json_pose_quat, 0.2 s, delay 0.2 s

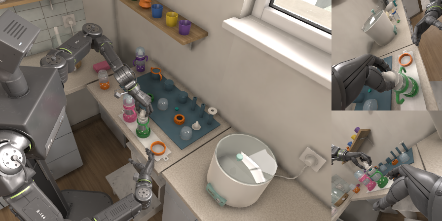R 416 53 90, -64 76 -14, 76 65 0, 76, tips 13 -5 104, 18 84 106, 3 84 106, -10 84 102, -23 82 89. L 414 248 155, 0 0 -100, -94 34 0, 25, tips 13 -20 104, 21 -57 106, 5 -58 105, -9 -35 47, -18 -35 43. Base. Camera 516 -572 1028, 0 70 -72, 100 5 5
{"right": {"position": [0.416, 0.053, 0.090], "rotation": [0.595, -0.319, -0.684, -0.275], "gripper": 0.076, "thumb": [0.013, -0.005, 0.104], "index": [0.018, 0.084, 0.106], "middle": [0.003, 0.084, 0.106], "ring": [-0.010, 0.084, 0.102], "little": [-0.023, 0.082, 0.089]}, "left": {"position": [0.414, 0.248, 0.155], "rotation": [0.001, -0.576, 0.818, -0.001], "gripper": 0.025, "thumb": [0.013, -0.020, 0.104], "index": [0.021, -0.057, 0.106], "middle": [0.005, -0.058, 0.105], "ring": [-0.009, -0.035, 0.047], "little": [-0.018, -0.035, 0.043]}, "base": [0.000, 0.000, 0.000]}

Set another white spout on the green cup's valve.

{"right": {"thumb": [0.013, -0.006, 0.105], "index": [0.018, 0.084, 0.105], "middle": [0.003, 0.083, 0.106], "little": [-0.023, 0.083, 0.089]}, "left": {"position": [0.412, 0.250, 0.143], "gripper": 0.010, "thumb": [0.014, -0.033, 0.101], "index": [0.019, -0.049, 0.103], "middle": [0.005, -0.052, 0.103]}}
